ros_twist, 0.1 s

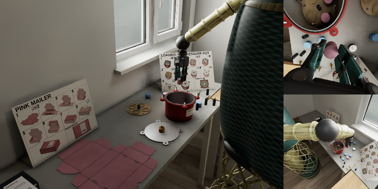R 786 -270 199, 0 0 -100, 98 21 0, 34. Base. Camera -343 757 810, 76 -49 -44, -54 -84 0

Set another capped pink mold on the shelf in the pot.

twist: {linear: {x: -0.186, y: 0.140, z: 0.017}, angular: {x: 0.03, y: 0.00, z: 0.91}}
gripper: {position: 0.030}
cmd_vel: {linear: {x: 0.000, y: 0.000}, angular: {z: 0.00}}
